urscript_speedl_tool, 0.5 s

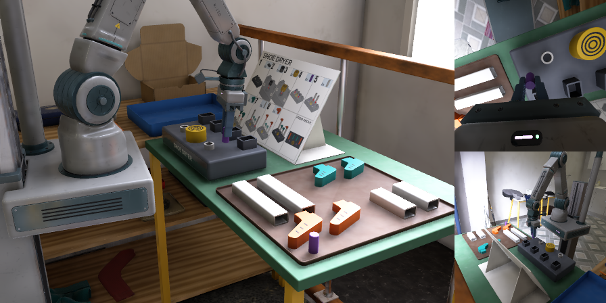R -10 433 1263, -11 99 -5, -25 2 97, 19. Base. Camera 560, -1 36 93, 100 2 0

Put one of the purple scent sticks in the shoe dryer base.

speedl(in_tool([0.061, 0.081, 0.011, 0.01, 0.05, -0.29]), a=5)
rq_move(225)
set_base([0.000, 0.000, 0.000])
